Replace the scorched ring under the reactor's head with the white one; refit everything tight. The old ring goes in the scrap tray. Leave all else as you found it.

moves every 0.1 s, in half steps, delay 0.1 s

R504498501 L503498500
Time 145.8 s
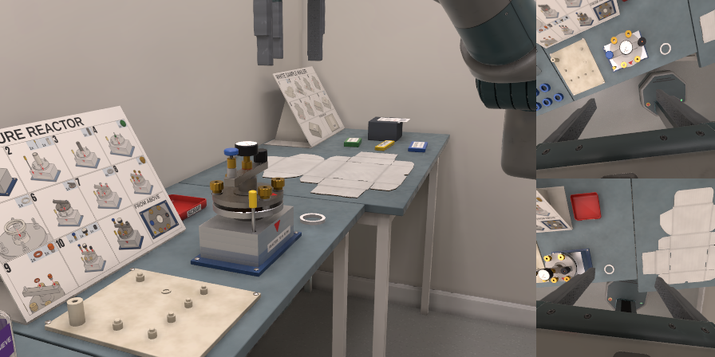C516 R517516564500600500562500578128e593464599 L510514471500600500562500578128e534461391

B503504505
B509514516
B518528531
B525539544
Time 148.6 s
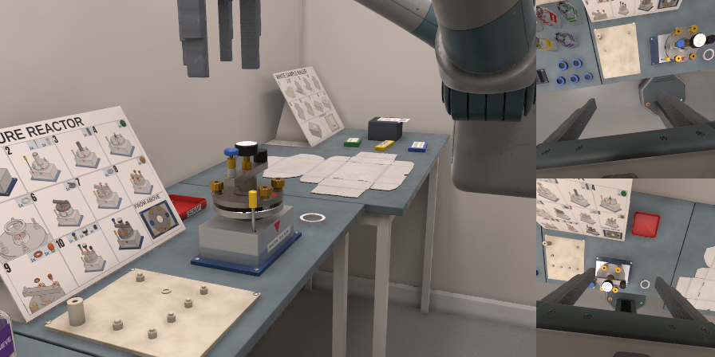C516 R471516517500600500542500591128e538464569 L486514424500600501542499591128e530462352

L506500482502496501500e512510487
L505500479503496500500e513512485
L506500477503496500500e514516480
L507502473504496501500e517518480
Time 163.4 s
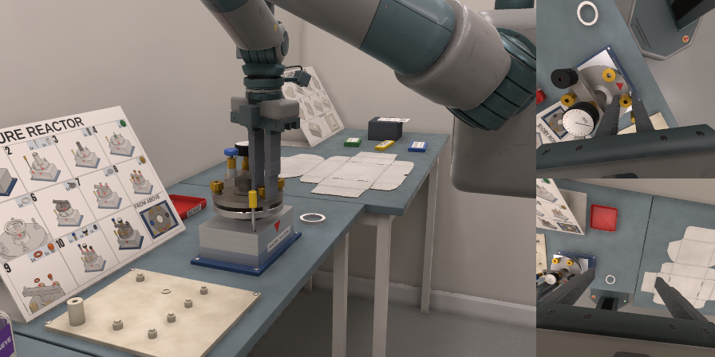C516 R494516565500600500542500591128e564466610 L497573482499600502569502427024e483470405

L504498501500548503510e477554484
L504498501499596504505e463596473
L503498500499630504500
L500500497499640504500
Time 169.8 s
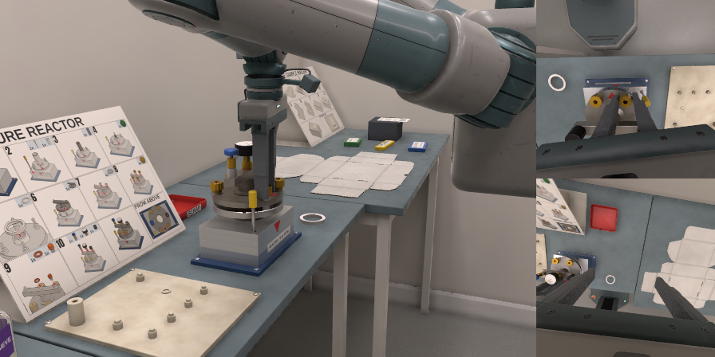C516 R494516565500600500542500591128e564466610 L497573482498600503460502408029e478485400

L503498500497646505500e496514499
L502498501497646505500
L502498501498644503500
L502498501498644503500e496518499
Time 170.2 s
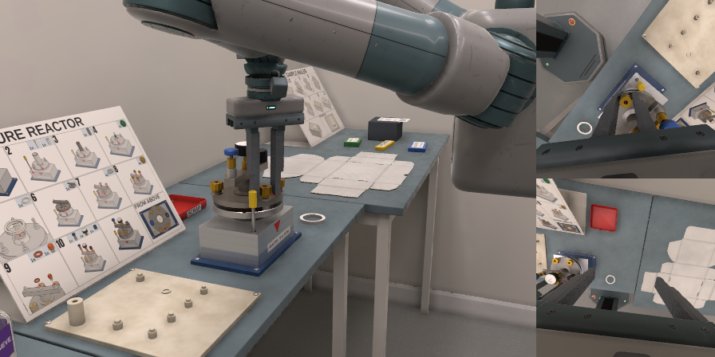C516 R494516565500600500542500591128e564466610 L498573482498600503404499471029e477488400

L503500500498644503500
L503498500497644505500e496510502
L503498500497644505500
L503498500497646505500
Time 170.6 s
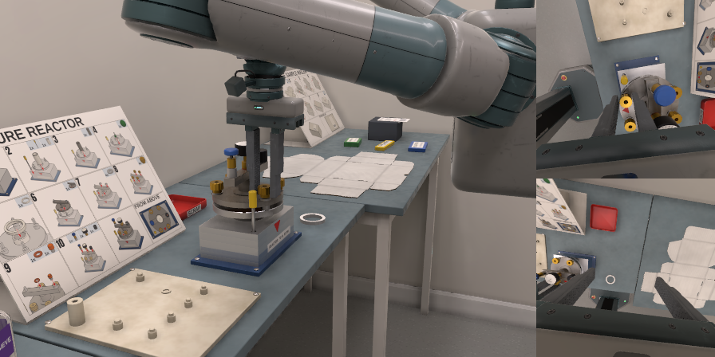C516 R494516565500600500542500591128e564466610 L498573482498600503415497552029e477491399

L502498501497646505500e494518501
L503500500497644505500
L503498500498644503500e497512500
L503498500498644503500
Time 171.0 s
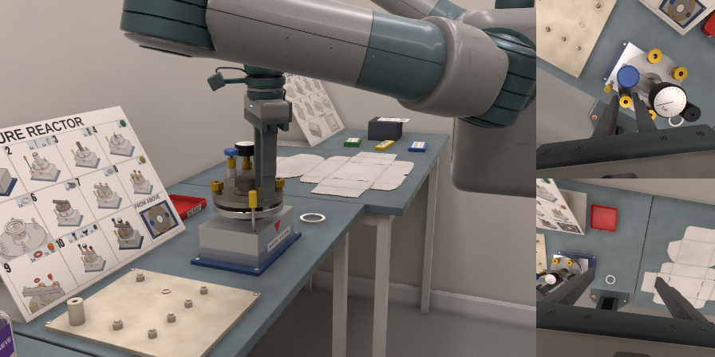C516 R494516565500600500542500591128e564466610 L498573482498600503484497599029e476493399

L500498500497644505500e497510500
L502500501497644505500
L502498501497644505500e496512502
L503498500497646505500
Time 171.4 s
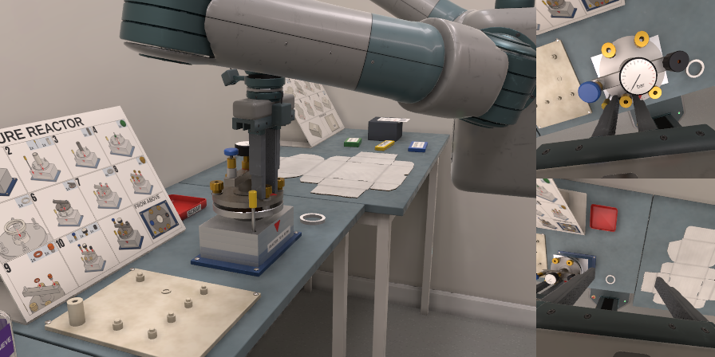C516 R494516565500600500542500591128e564466610 L497573482498600503564499577029e475495399

L503498500497640505500e496514502
L503498500499568502500
L503498500500476500471e500494500
L503498500502400497500
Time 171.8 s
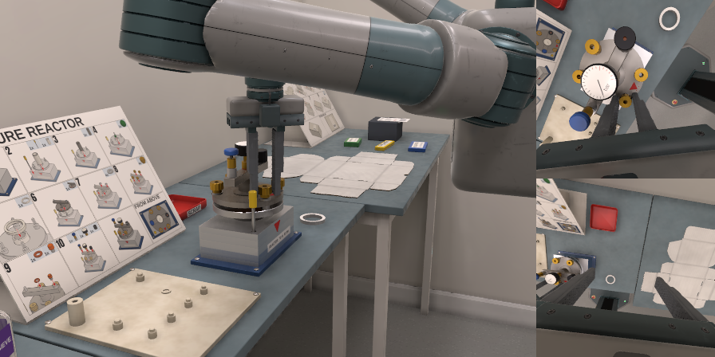C516 R494516565500600500542500591128e564466610 L498573482498600503597501524029e475498399

L503498500502366497500
L503498500503358495500e503490500
L503498500503356495500
L503498500503356495500e503486500
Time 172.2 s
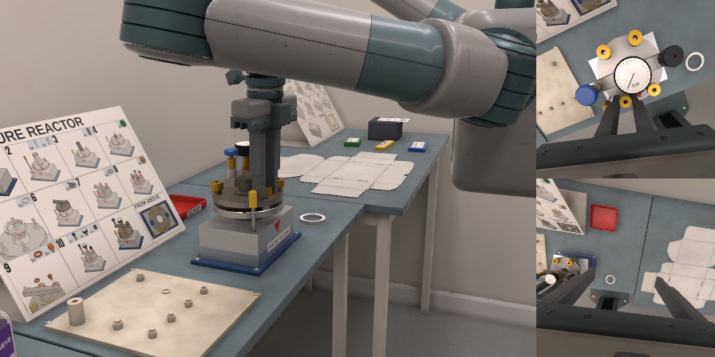C516 R494516565500600500542500591128e564466610 L498573482498600502555499584024e475496399

L503498500503354495500
L503498500505354496500e504488498
L503498500505354496500
L503498500507356497500e506486495
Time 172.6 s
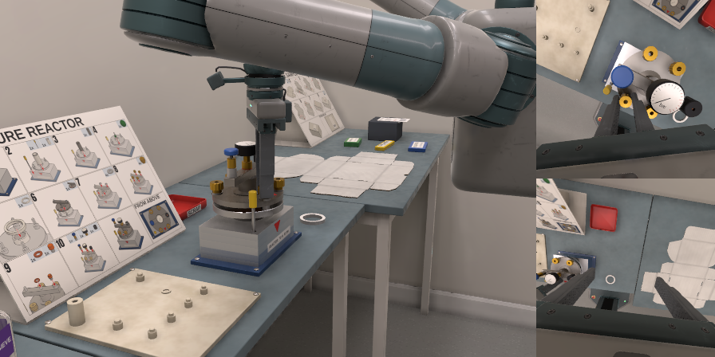C516 R494516565500600500542500591128e564466610 L498573482498600501483498598024e476493400

L503498500507356497500
L503498500507356497500
L503498500504356498500e503488500
L503498500504356498500
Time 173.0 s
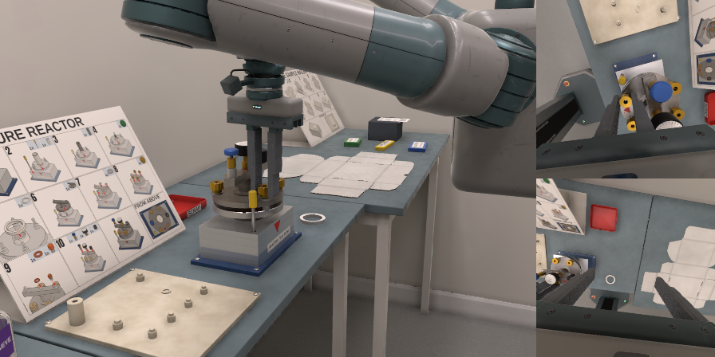C516 R494516565500600500542500591128e564466610 L498573482499600503409498542024e476491400

L503498500502354497500e503484502
L503498500502354497500
L503498500503354495500e505484503
L503498500503356495500
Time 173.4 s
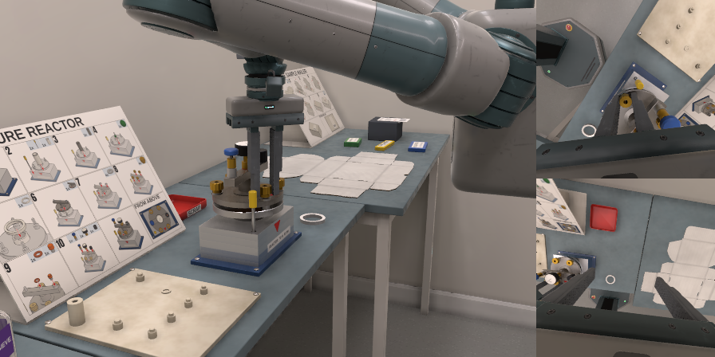C516 R494516565500600500542500591128e564466610 L497573482498600502409499459024e477488400

L503498500503356495500
L503498500503356495500e504486501
L503498500505354496500
L503498500505354496500
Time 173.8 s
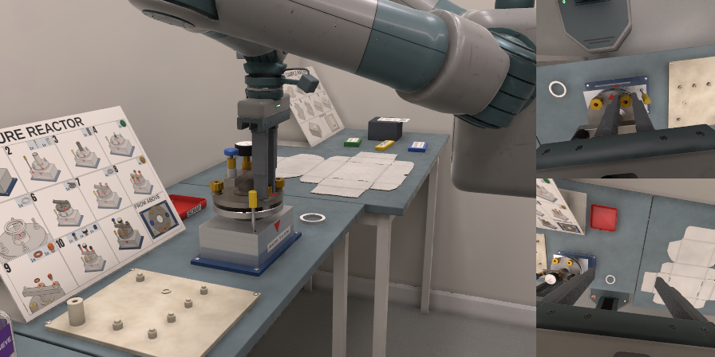C516 R494516565500600500542500591128e564466610 L497573482498600502471501404024e478485401

L503498500505356496500e504488498
L503498500505356496500
L503498500505386496500e506486499
L503498500504430498500
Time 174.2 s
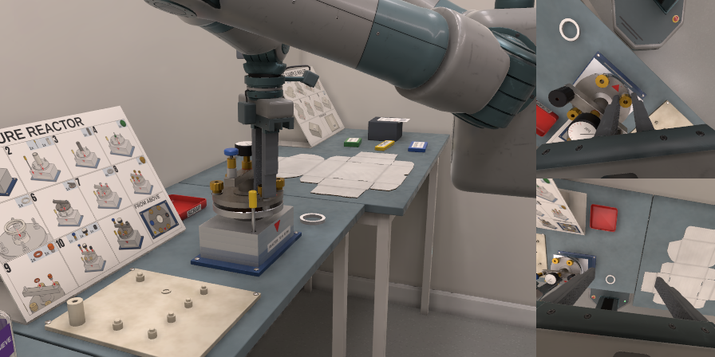C516 R494516565500600500542500591128e564466610 L497573482498600502553502415024e479482401

hold
hold
hold
hold
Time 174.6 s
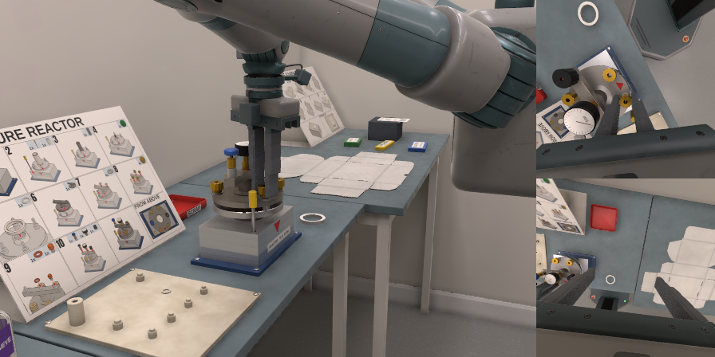C516 R494516565500600500542500591128e564466610 L497573482499600502569502428024e479481401

L503498500500548503510
L503498500500596503505
L503498500499632504500e495518497
L502498501499642504500
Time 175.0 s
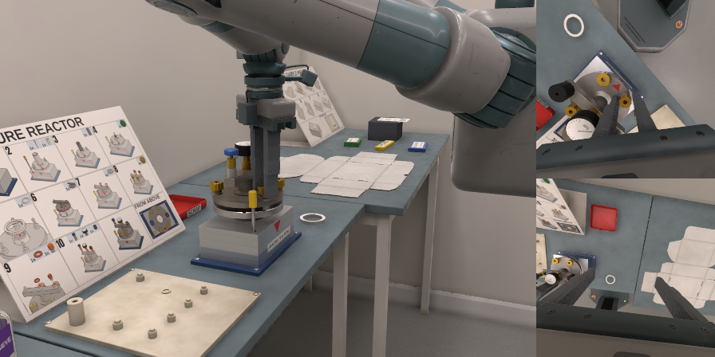C516 R494516565500600500542500591128e564466610 L498573481499600502542503409029e479482401

L502498501498644506500
L502498501499644504500e496520499
L503498500497644505500
L503498500498644503500
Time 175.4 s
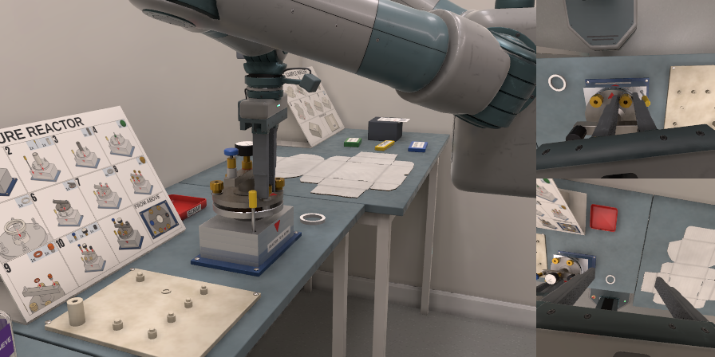C516 R494516565500600500542500591128e564466610 L497573482498600503460502409029e478485400

L503498500498644503500e496518499
L500500500498644503500
L502498501497644505500e494514498
L503498500497644505500
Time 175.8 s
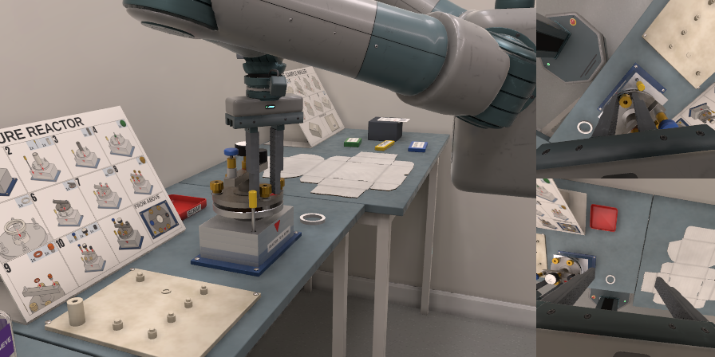C516 R494516565500600500542500591128e564466610 L497573482498600503405499470029e477488400

L503498500497646505500e494516501
L503498500498646503500
L503500500498644503500e497512500
L502500501498644503500
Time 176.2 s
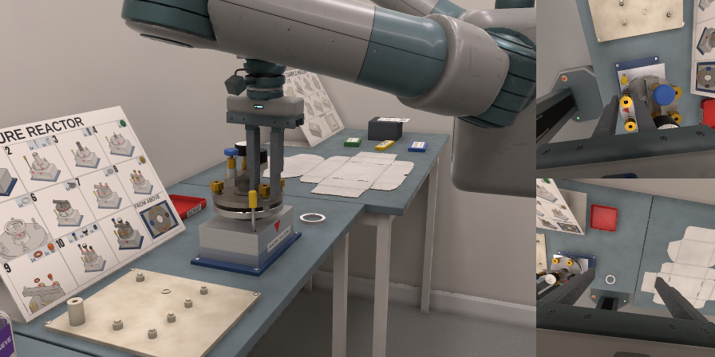C516 R494516565500600500542500591128e564466610 L498573481498600503415497553029e476491399

L502498501497644505500
L502498501497644505500e494516501
L503498500497644505500
L503498500498646503500e497514500
